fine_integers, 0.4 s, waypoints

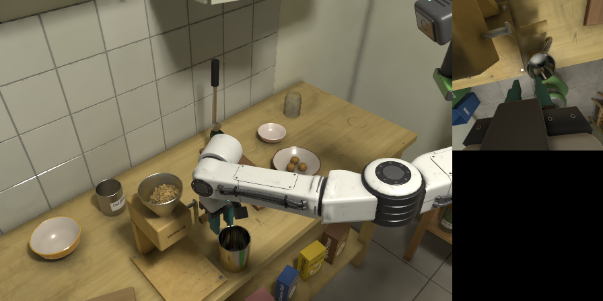R 286 654 190, 3 2 -100, 74 -68 1, 32. Camera -333 543 938, 76 12 -63, 14 -99 -1
28620,65373,19028,-28666,-12628,-513,3168

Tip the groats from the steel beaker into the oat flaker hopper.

done
